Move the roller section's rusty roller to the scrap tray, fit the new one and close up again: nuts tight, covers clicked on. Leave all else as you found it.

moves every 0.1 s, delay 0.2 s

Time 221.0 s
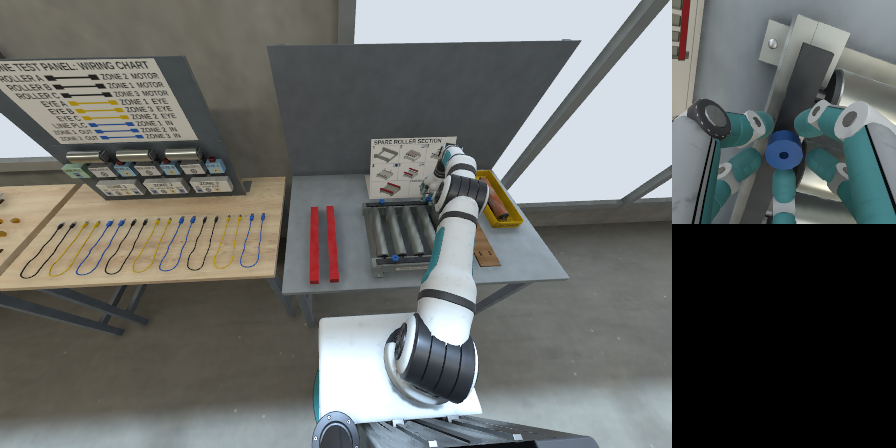C553 R607696430500600500448500415035t500474646i525492647m515521647r485520646l475492647e573600340

R500499499t500502500i498501500m499498500r501499500l503501500
R500499499500504500500t500505500i495502500m497495500r503496500l506502500
R500499498500522500500t500508500i492503500m495493500r505493500l509503500
R500499498500542500500t500508500i490503500m497495500r506492500l506502499
R500499499500552500500t500501500i495502500m496495500r503496500l506502499
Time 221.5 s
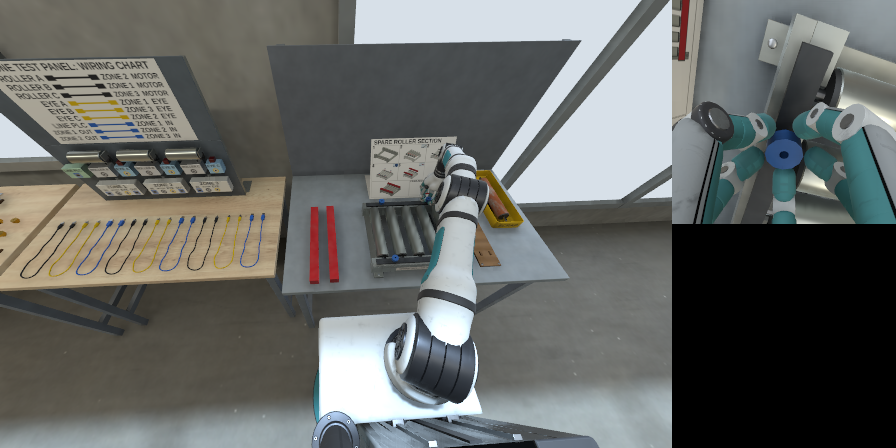C553 R607696430500600500437500423027t500479647i521493647m513517647r488517647l480494647e573600340

R500499498500554500500t500503498i496501498m497497498r502497498l505501498
R500500498500555500500t500508496i490503494m493491494r506491494l512503494
R500500499500555500500t500513494i484505490m490486490r510486490l518505490
R500499499500555500500t500514493i482506489m489485489r511484489l521505488
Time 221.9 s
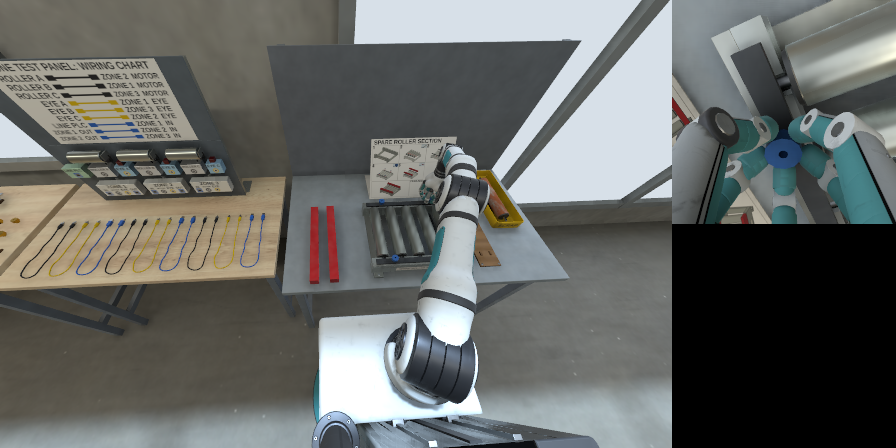C553 R607695430500600500402500479023t500480647i518494648m511515647r489516647l481495648e573600339

R500499498500555500500
R500499498500555500500t500513493m488486489
R500499498500554500500l520504488
R500499498500554500500
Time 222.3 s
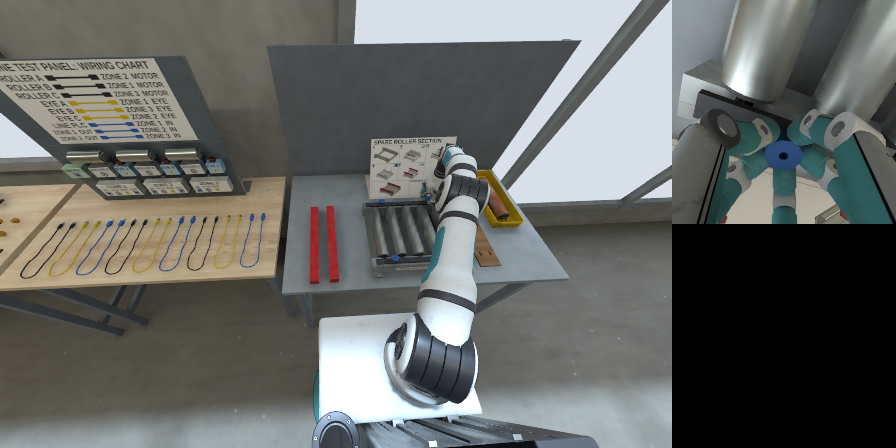C553 R607696430500600500424500565021t500481647i517494647m511514647r489515647l482496647e573599339

R500499498500555500500
R499498498500555500500
R499498498500555501500
R500499498500555501500
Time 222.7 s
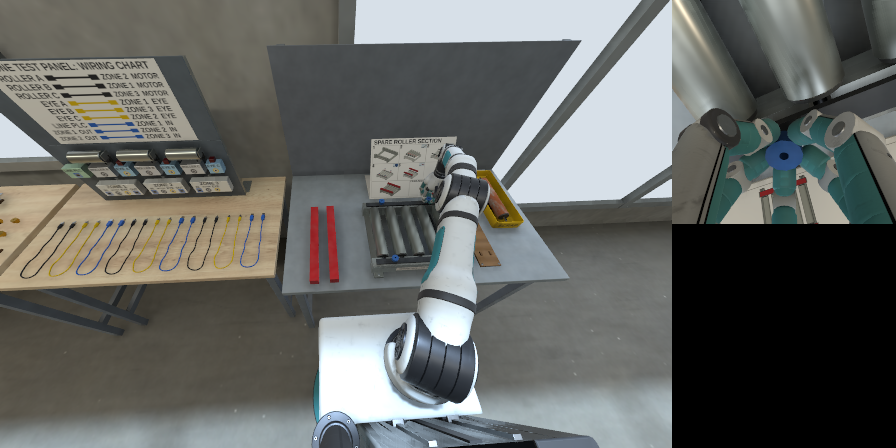C553 R607696430500600500483500599021t500481646i517495647m511515647r489515647l482496647e573599339

R500499498500555500500m487486489r511484489l520503489
R499499498500554500500
R499498498500554500500
R500498498500555501500
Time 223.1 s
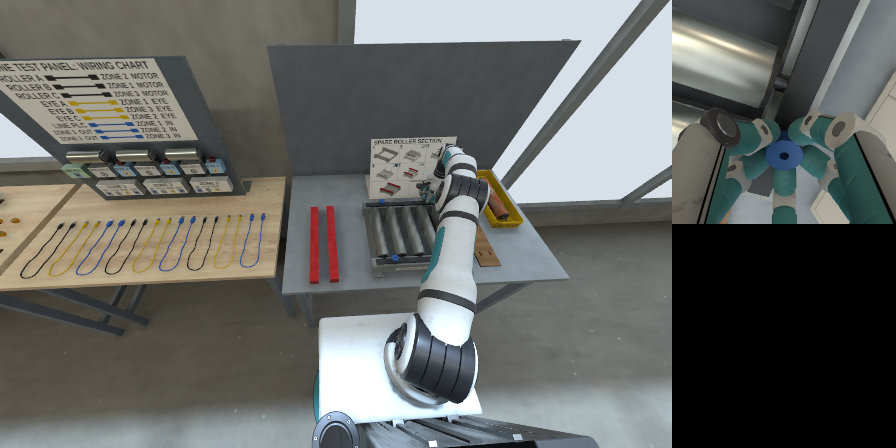C553 R607696430500600500559500580021t500481646i518495647m511515647r490515647l483495647e573599339

R499499498500555501500
R499499498500555500500
R499499499500555500500
R499499499500554500500
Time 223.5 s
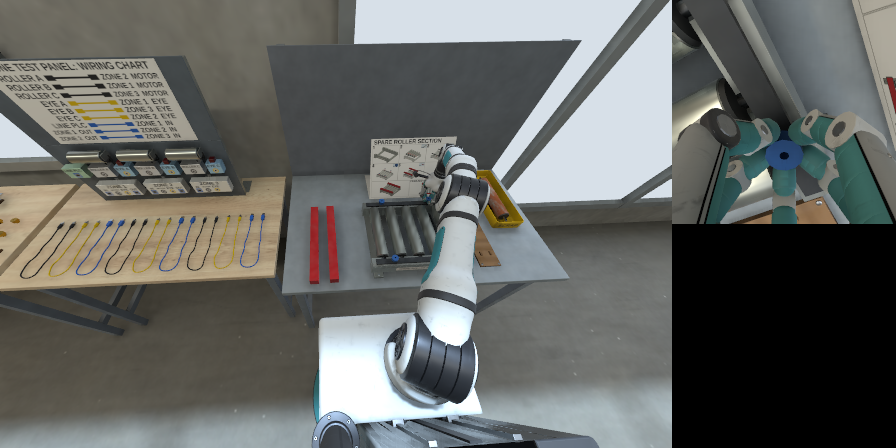C553 R607696430500600500599500513021t500481647i518495647m511515647r489515646l483495647e573599339

R499498498500554500500
R499499498500555500500
R500499499500555500500
R500498499500555500500
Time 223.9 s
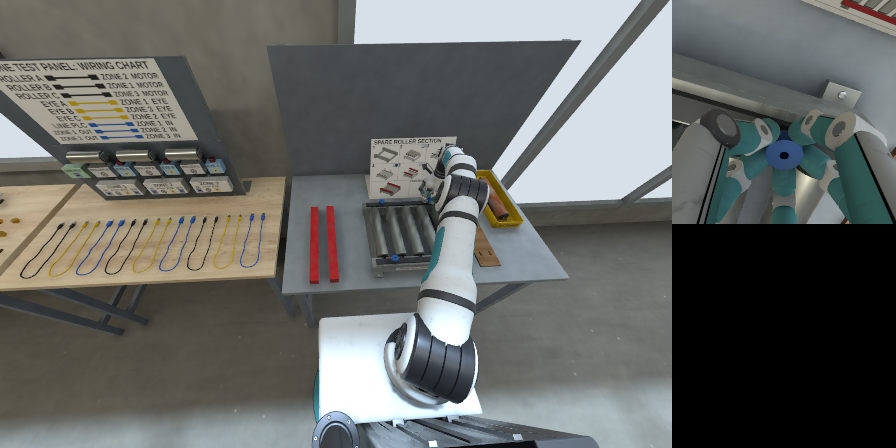C553 R607696430500600500572500430021t500481647i518495647m511515647r489515646l483495647e573599339

R500498499500555500500
R499499498500554500500
R499499498500540500500
R500498499500519500500
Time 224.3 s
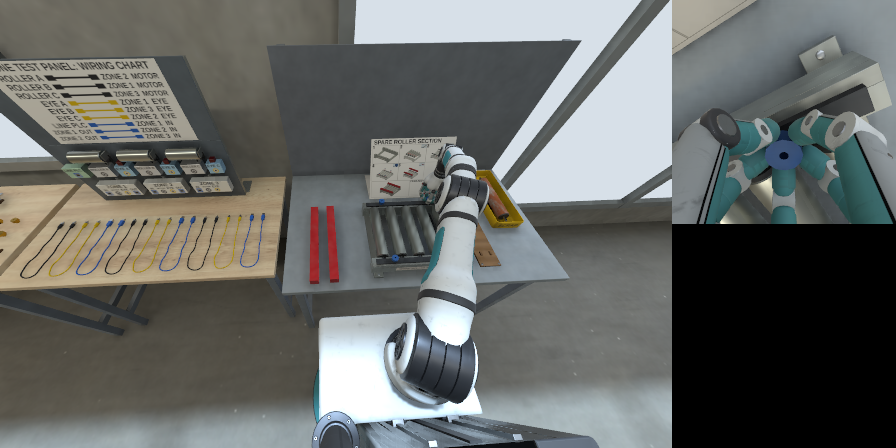C553 R607696430500600500500500400021t500481647i518495647m511515646r489515646l483495647e573600339

hold
hold
hold
hold
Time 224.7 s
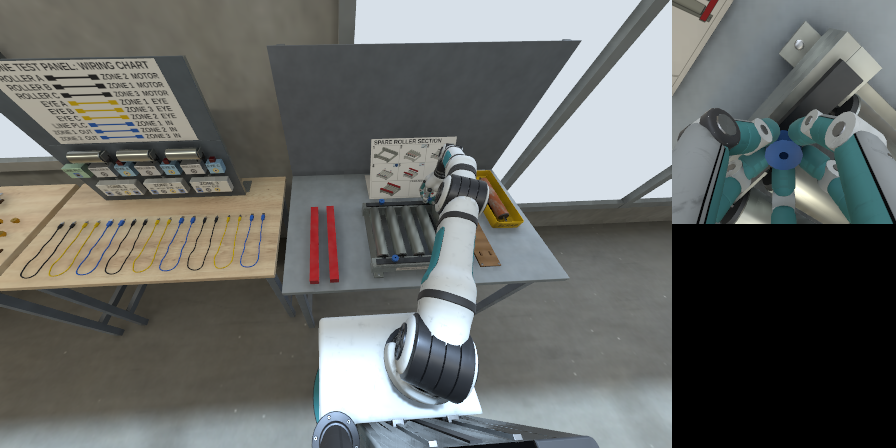C553 R607696430500600500483500401021t500481647i518495647m511515646r489515646l483495647e573600340

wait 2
Rt500509496i487503493m492490494r509489493l513504493
Rt500503499i496501498m498497498r503497498l504501498
R500498498500501500500t500499500i501500500m500501500r500501500l500499500
R500498498500497500500l500499500
R500499499500479500500m500500499r500500499l500500499
R500499499500459500500t500499499i501500499m501501499r500500499l500500499
R500499498501449500500t500497499i503498499m502502499r499502499l497500499
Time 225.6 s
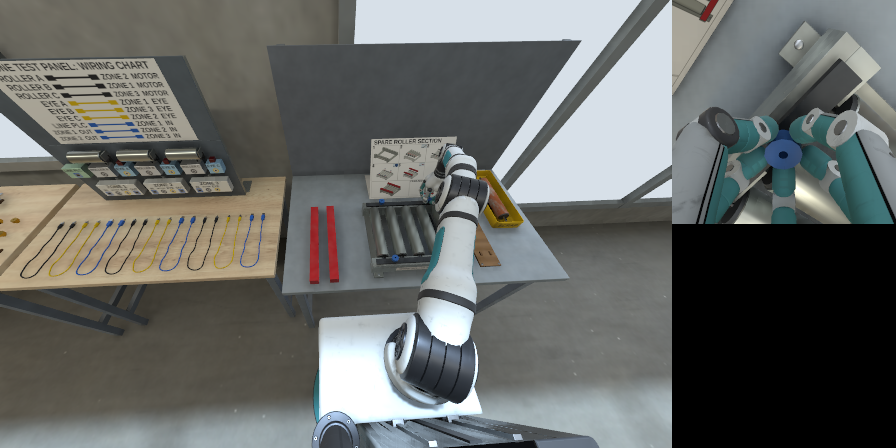C553 R607696430500600500488500401025t500479647i520495647m511516647r488516647l481494648e573600340

R499499498501446500500t500494500i506497500m504505500r497505500l493499499
R500498499500446499500t500496500
R500499499500446499500i503499500l497499500
R499499499500445500500m501501500
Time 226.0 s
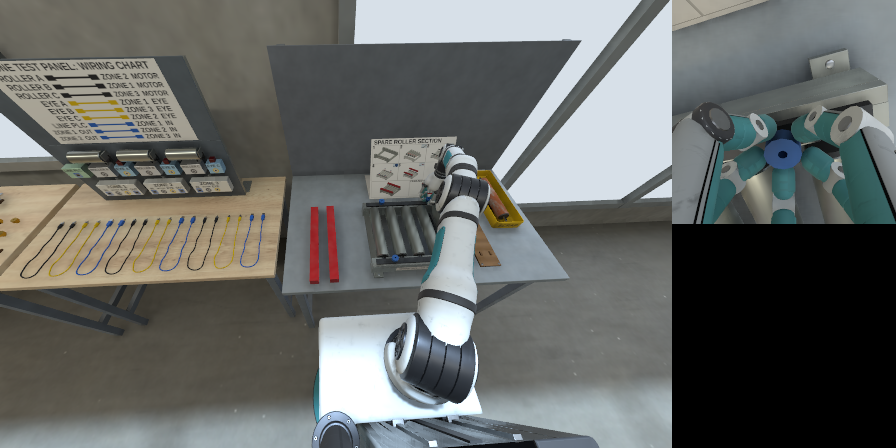C553 R607696430500600500559500419032t500475646i523493646m514520646r486519646l477493646e573599340

R499499499500445500500
R500499499500446500500
R500499498500446500500
R500498499500445500500
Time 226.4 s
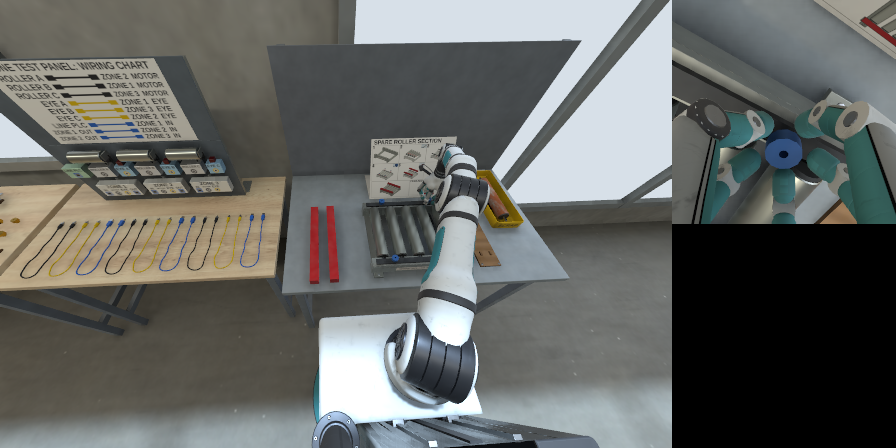C553 R607696430500600500597500476036t500474646i525492646m515521646r484521647l475492646e573599340

R499498499500445500500
R499499499500446500500
R500499499500446500500
R500499499500445500500
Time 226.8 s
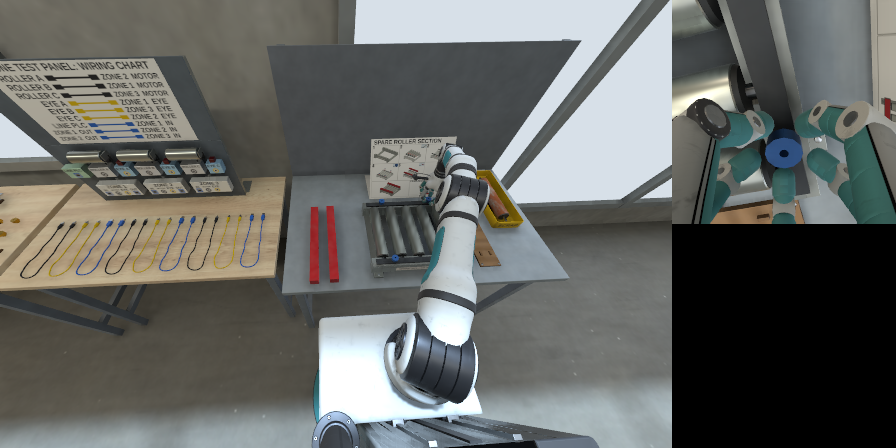C553 R607696430500600500579500561036t500474646i525492646m515521646r484521647l475492646e573600340

R500499498500445500500
R499499498500446500500
R499499499500446500500
R499499499500445500500
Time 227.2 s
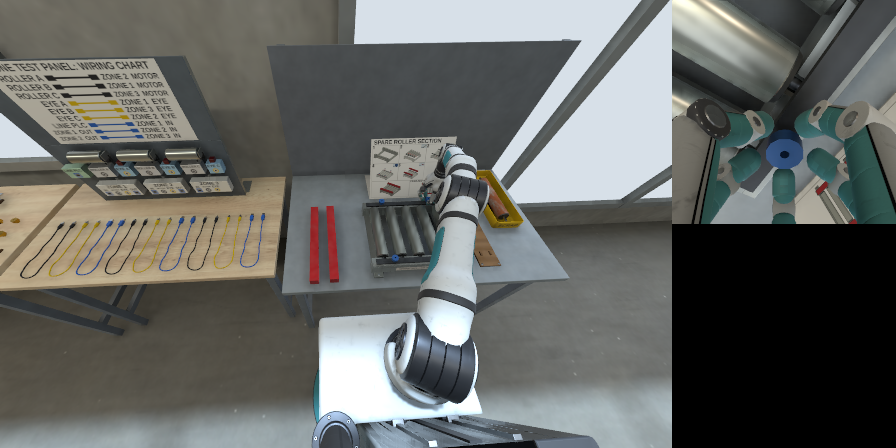C553 R607696430500600500511500599036t500474646i525492646m515521646r484521647l475492646e573600340

R500499499500445500500
R500499498500446500500
R500499498501446500500
R499499498501446500500
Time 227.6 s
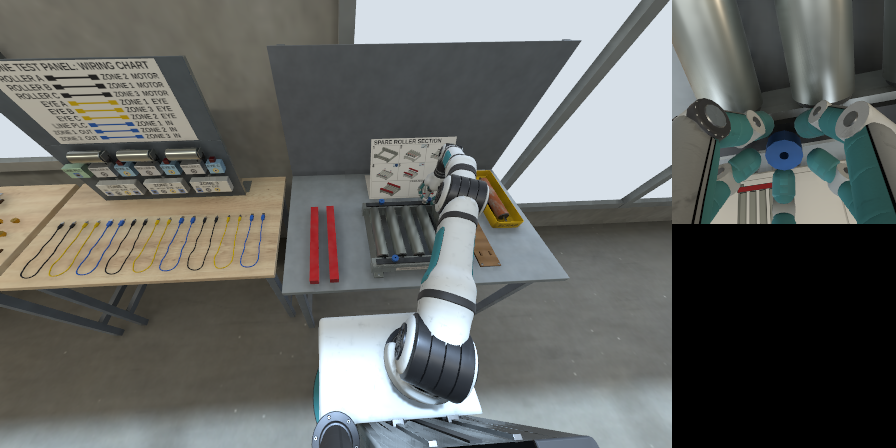C553 R607696430500600500436500577036t500474646i525492646m515521646r484521647l475492646e573600340

R500498499500445499500
R500498499500445499500
R499499499500446500500
R499499499500446500500
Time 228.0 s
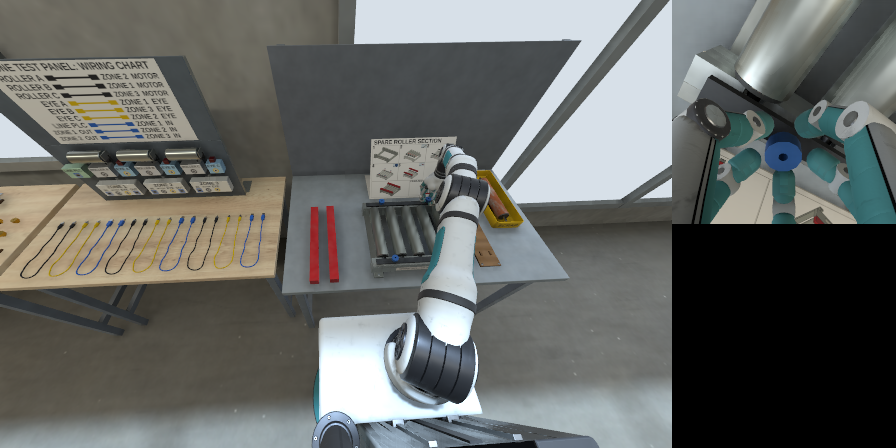C553 R607696430500600500400500508036t500474646i525492646m515521646r484521647l475492646e573600340

R500499499500445500500
R500499499501445500500
R500499499501458500500
R499498499500479500500
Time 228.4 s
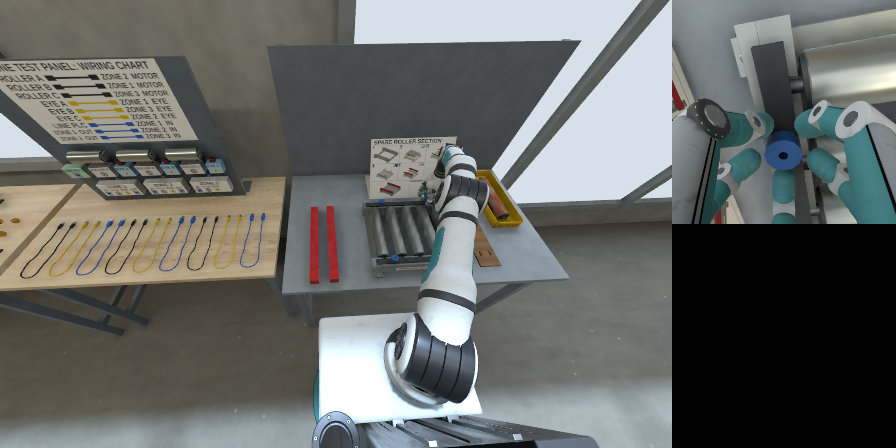C553 R607696430500600500425500434036t500474646i525492646m515521646r484521647l475492646e573600340

hold
hold
R500499498
Rt500503500i497500500m499498500r502497500l503501500
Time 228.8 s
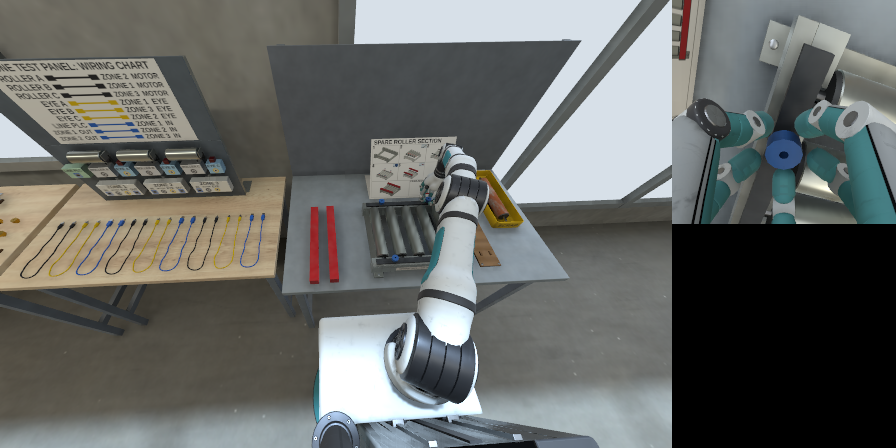C553 R607696430500600500447500415036t500474646i525492646m515521646r484521647l475492646e573600340

Rt500506500i494502500m497495500r504494500l507502500
R500499499500512500500t500509500i491503500m495492500r506492500l509503500
R500499499500533500500t500505500i491503500m494492500r504495500l505501500
R499499498500549500500t500499500i495501500m497496500r501499499l501500499
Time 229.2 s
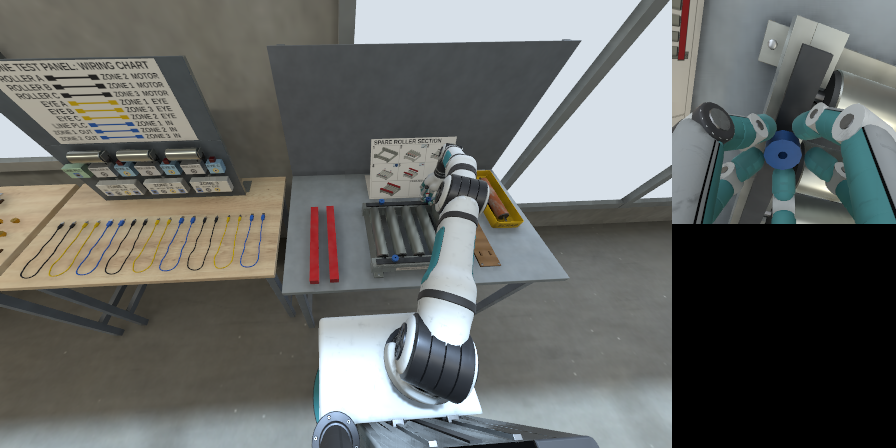C553 R607696430500600500445500416029t500478646i521493647m514519646r487518647l479494647e573600340

R499499498500554500500t500503498i497501498m498498498r503495497l505501497
R500500499500554500500t500509496i491504494m494493494r507489494l513503494
R500500499500555500500t500514493i485506490m490488491r511484490l519505490
R500499499500555500500t500514493i484507490m489487490r511483489l520504489
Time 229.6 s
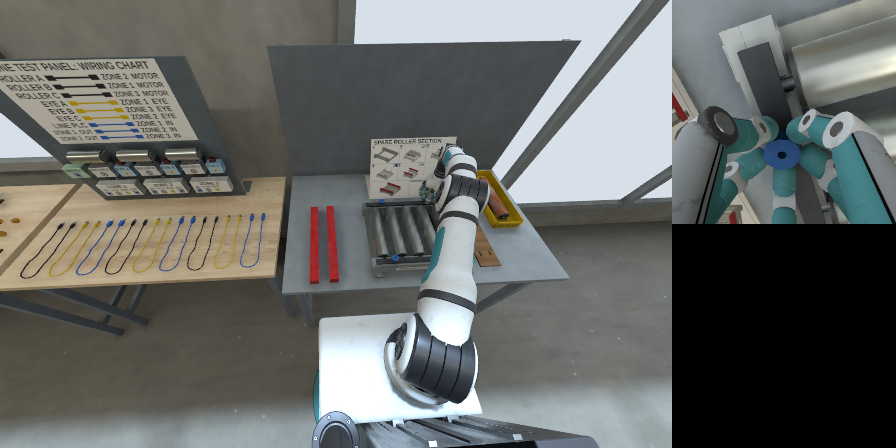C553 R607696430500600500402500480022t500481646i517494647m512515646r489516647l481495647e573600340

R500499499500555500500t500513493
R500499499500554500500
R500498499500554500500
R500499499500555500500r510483489l519503490
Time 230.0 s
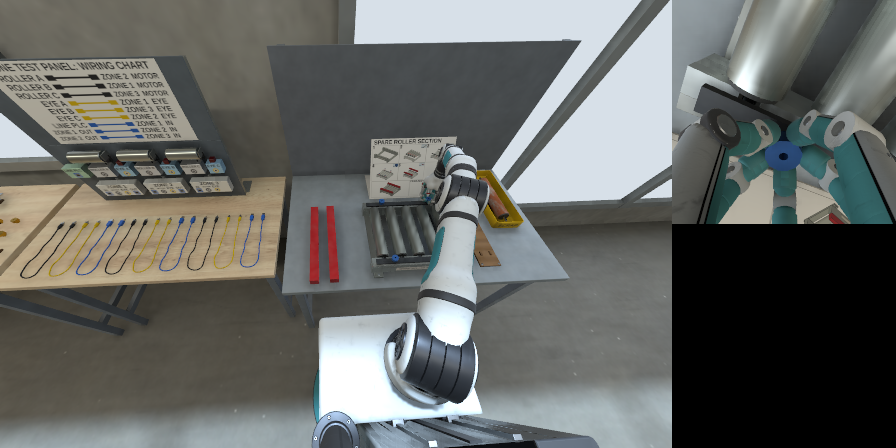C553 R607696430500600500418500557021t500482646i517494646m512514646r489516647l482496646e573600340

R500499499500555500500
R500498498500555500500
R500499498500555500500
R500499498500554500500m487488490l519502490
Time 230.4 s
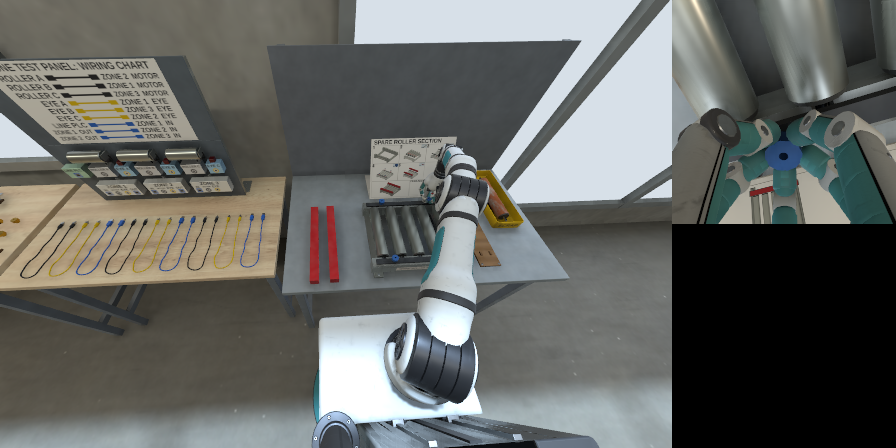C553 R607696430500600500484500599021t500482646i517494646m512514646r489516647l482496646e573599339

R500499498500554500500
R501499498500555500500
R501499498500555500500
R500499498500555500500
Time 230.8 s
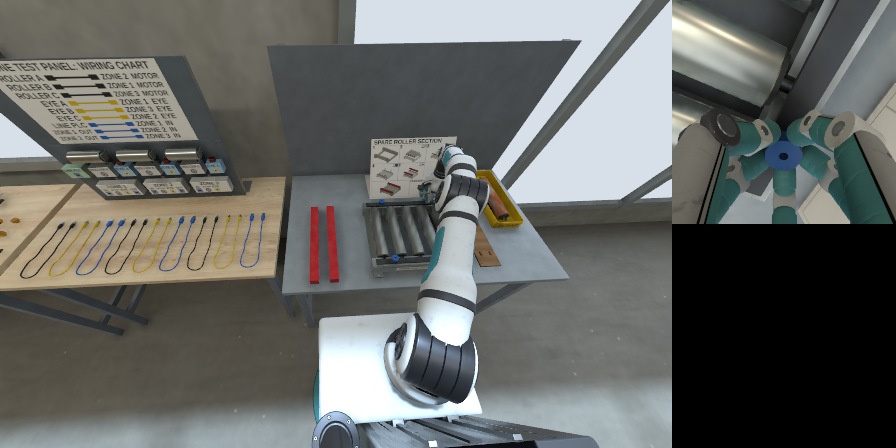C553 R607696430500600500551500586021t500482646i517494646m511514646r489516647l482495646e573599339

R500499498500555501500
R500499498500554501500
R500499497500554500500
R500499497500555500500
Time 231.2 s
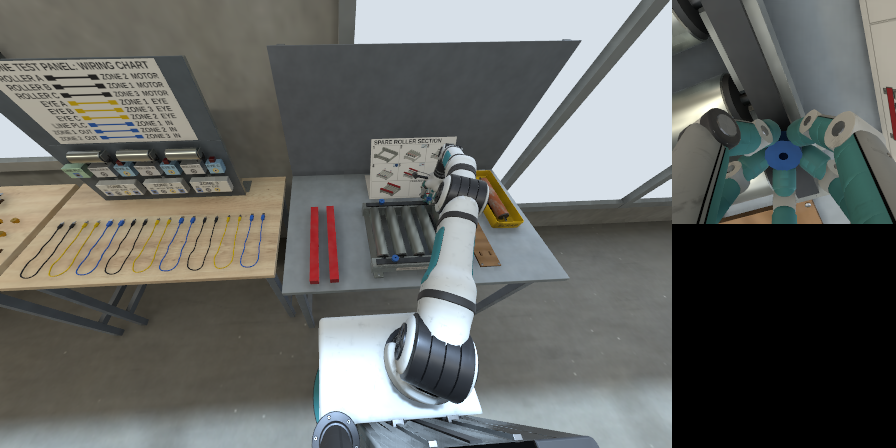C553 R607696430500600500597500523021t500482646i517494646m511514646r489515647l482495646e573600339

R500499497500555500500
R500499497500555500500
R500499497500554500500
R500499498500554500500
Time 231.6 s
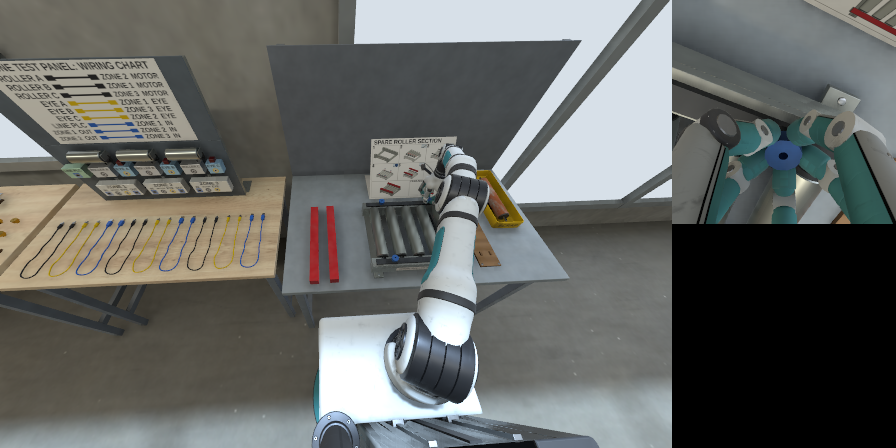C553 R607696430500600500584500446021t500482646i517494646m511514646r489515647l482495646e573600339

R499499498500555500500
R499499498500555500500
R499499498500550500500
R499499498500530500500
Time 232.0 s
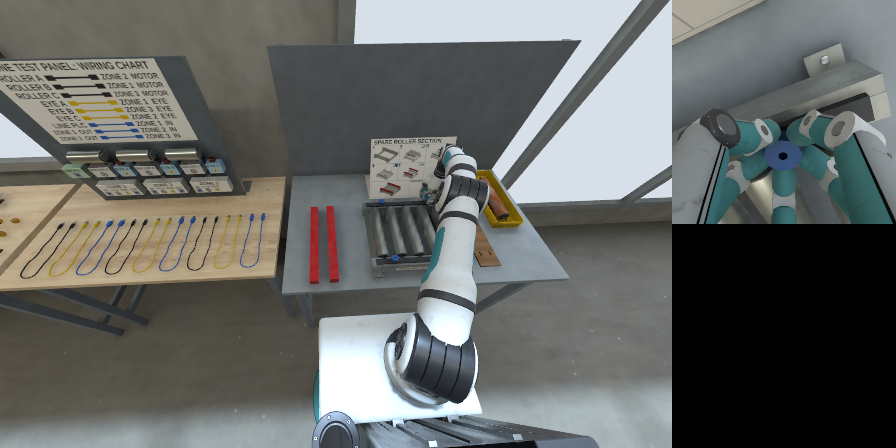C553 R607696430500600500510500400021t500482646i517494646m511514646r489515647l482495647e573600339

R499499498500511500500
hold
hold
Rt500509496i489505494m491492494r507488493l514502493
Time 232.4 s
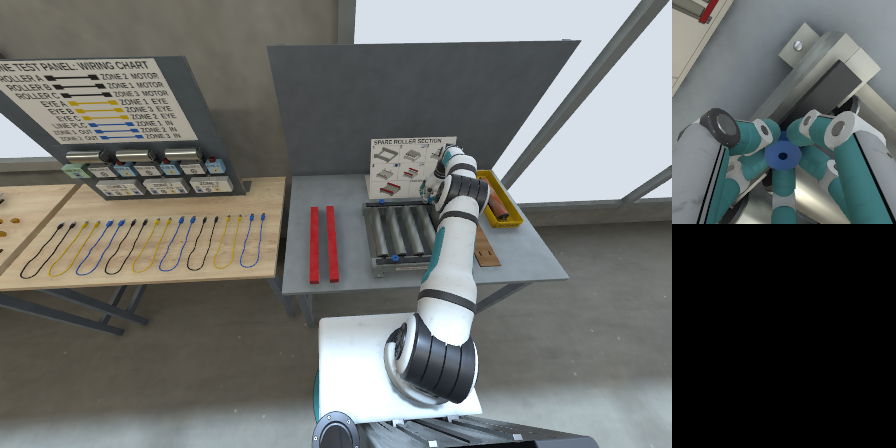C553 R607696430500600500482500402021t500481647i517494646m511514646r489515647l481495647e573600339

Rt500503498i497502498m497498498r502496498l504501498
Rt500499500i501500500m500501500r500501500l499500500
R499499498500496500500
R499499498500478500500m500501500r500501500
R499499499500459500500t500500499i500500499m500501500r499501500l499500500
R499499499500449500500t500497499i503499499m502503499r498503499l497499499
R500499499500446500500t500494500i506497500m503504500r497504500l494498500
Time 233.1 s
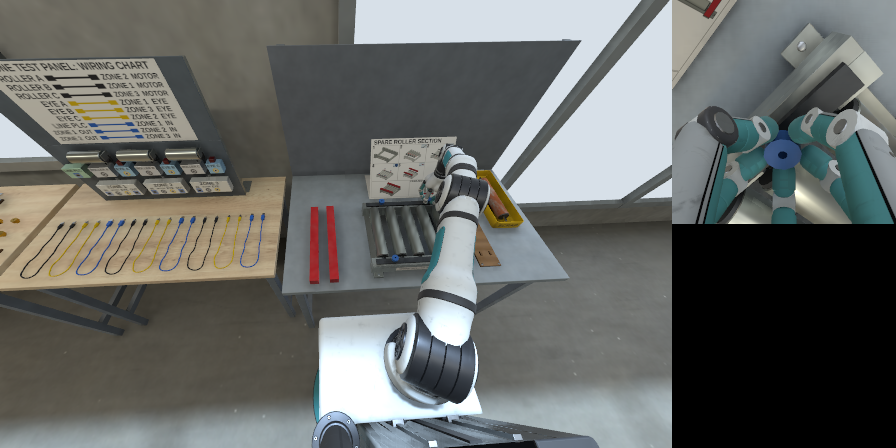C553 R607696430500600500495500400025t500479647i519494647m512516646r488517647l480494647e573599339

R500498499500446499500i506497500m503504500r497504500l496498500
R500499499500446499500t500498500i504499500m502503501
R499499499500445500500
R500499499500445500500i500500501
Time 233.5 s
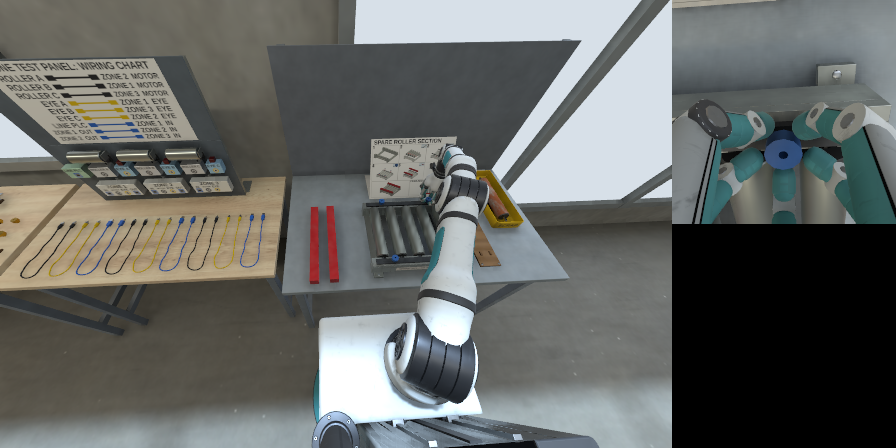C553 R607696430500600500573500432035t500474647i525492646m514520646r485521647l475492647e573600340

R500498498500445500500
R500498498500445500500
R500499499500446500500
R500499499500446500500
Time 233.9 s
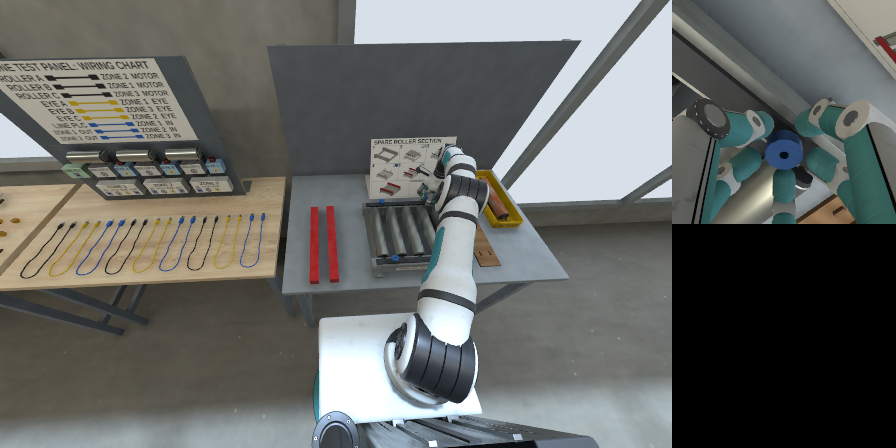C553 R607696430500600500600499496036t500474646i525492647m515521646r485521647l475492647e573600340

R499499499500445500500
R499498499500445500500
R499499499500446500500
R500499499500446500500
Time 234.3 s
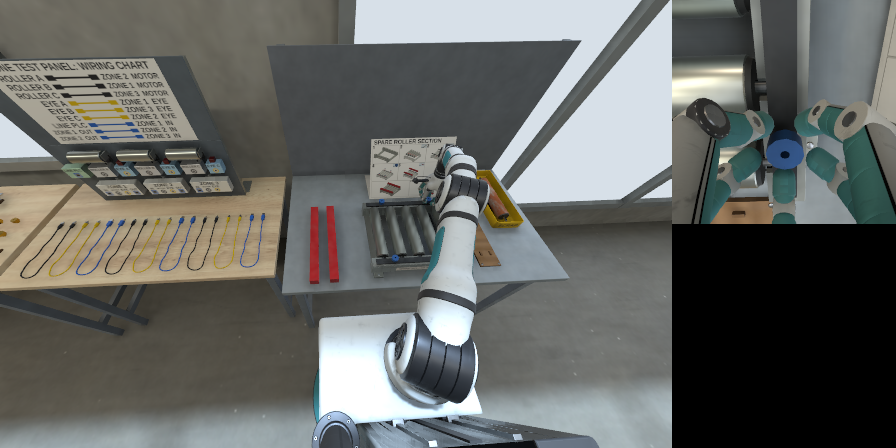C553 R607696430500600500565500576036t500474646i525492647m515521646r485521647l475492647e573599340

R500499498500445500500
R500499498500445500500
R500499499500445500500
R499499499500446500500
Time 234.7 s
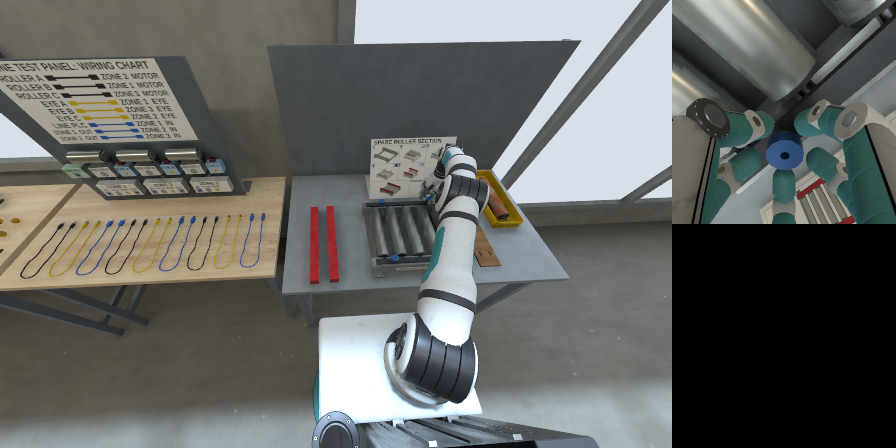C553 R607696430500600500491500600036t500474646i525492647m515521646r485521647l475492647e573599339

R499499499500446500500
R499498499500445499500
R500499499500445499500
R500499498500445500500
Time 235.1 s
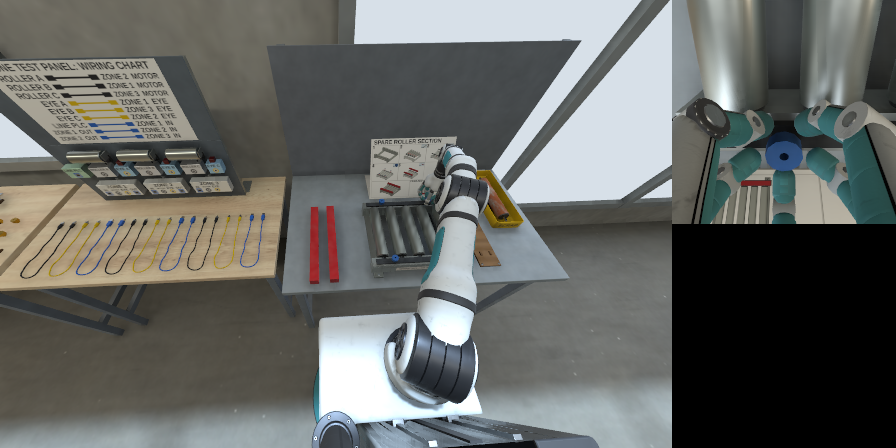C553 R607696430500600500429500570036t500474646i525492647m515521646r485521647l475492647e573600340

R500499498500446500500
R500498499501446500500
R499498499501445500500
R499499499500445500500
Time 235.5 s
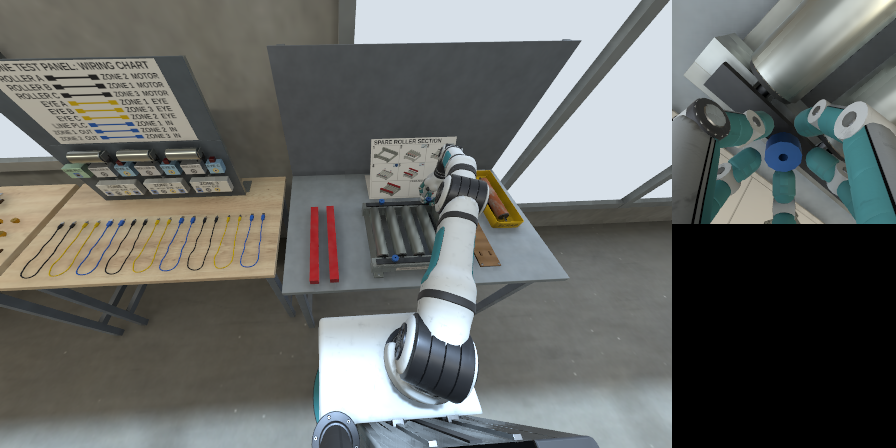C553 R607696430500600500400500497036t500474646i525492647m515521646r485521647l475492647e573600340

R499499499500445500500
R500499499500458500500
R500498499500479500500
R500499498
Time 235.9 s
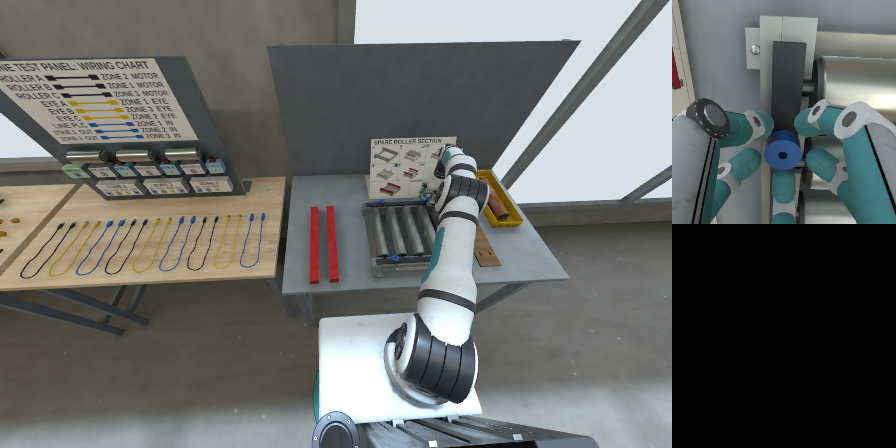C553 R607696430500600500433500426036t500474646i525492647m515521646r485521647l475492647e573600340

hold
hold
hold
Ri497501500m499499501r501498500l502501500
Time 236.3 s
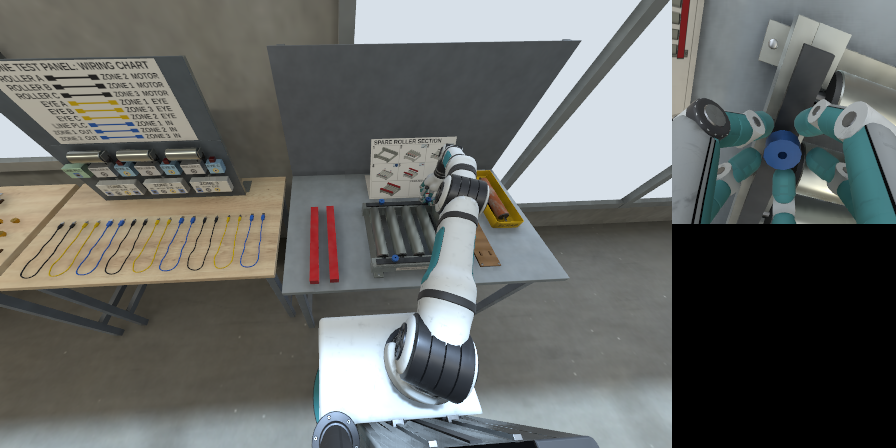C553 R607696430500600500448500415036t500474646i525492647m515521646r484521647l475492647e573600340

R500499499500504500500t500504501i494502500m497496501r503495500l505502500
R500499499500522500500t500508501i491503500m495493500r505493500l508503500
R499499499500542500500t500510500i494502499m496495499r505494500l505501500
R499499499500552500500t500506499i494502499m496494499r504495499l506502499
R499499499500555500500t500503498i495502498m497496498r502496498l505501498
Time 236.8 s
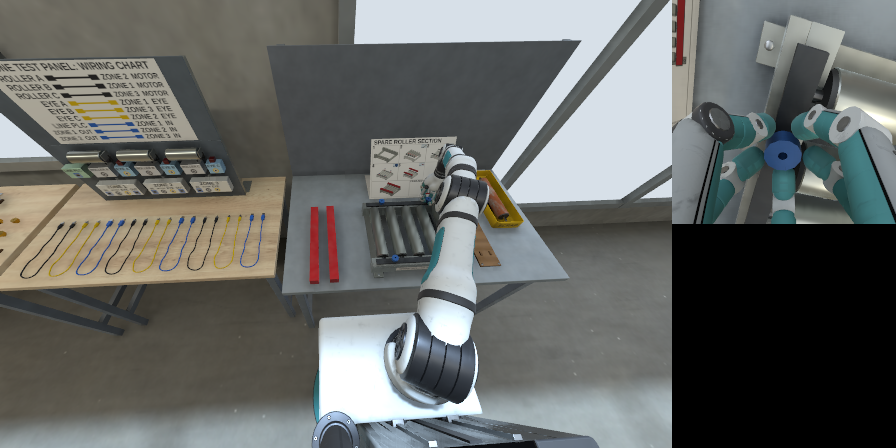C553 R607696430500600500437500422028t500478647i520493647m513518647r487518647l479494647e573600340

R499499498500555500500t500507496i488504494m493491494r506490494l512503494
R500499498500555500500t500512493i482506489m489486489r509485490l518504490
R500499499500555500500t500514492i481507488m488485489r510484489l520505488
R500498499500555500500
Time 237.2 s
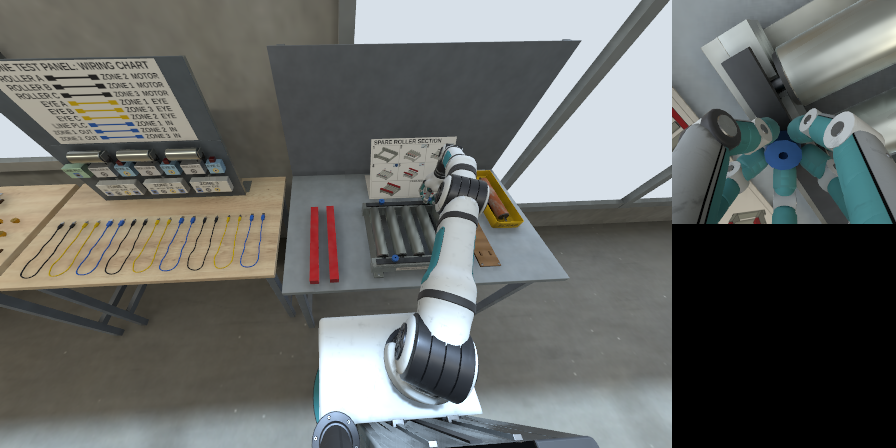C553 R607696430500600500401500490022t500481647i518494647m511515647r489516647l481495647e573600340

R500498499500554500500t500513493i482508489
R500498499500554500500r510484489l519504489
R500498499500555500500
R500498499500555500500
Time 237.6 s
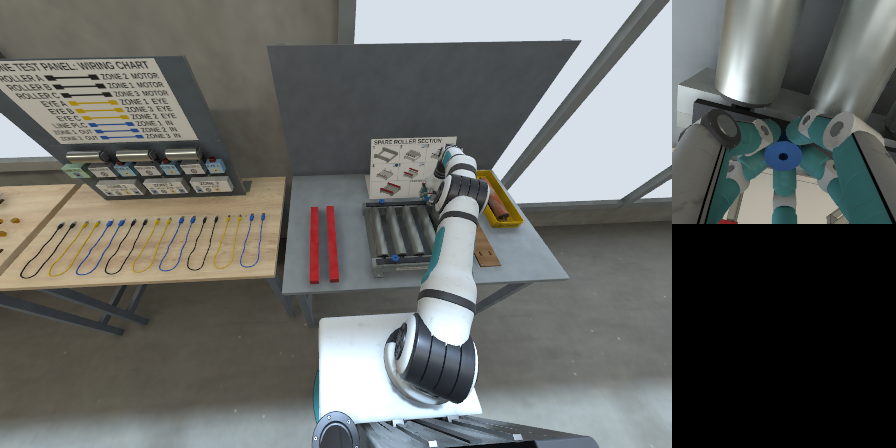C553 R607696430500600500430500571021t500482646i517494647m511515646r489515647l481495647e573600339

R500498499500555500500
R500498498500555500500
R500498498500555500500
R500498498500555500500
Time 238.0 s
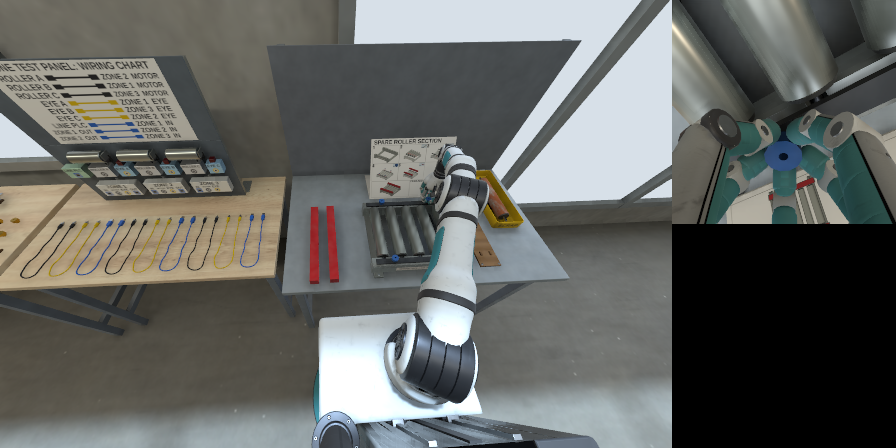C553 R607696430500600500503500600021t500482646i517494647m510515646r490515647l482495647e573600339

R500498498500555500500
R500498498500554500500
R500498498500554500500
R500498498501555500500i482508489m490485489r509483489
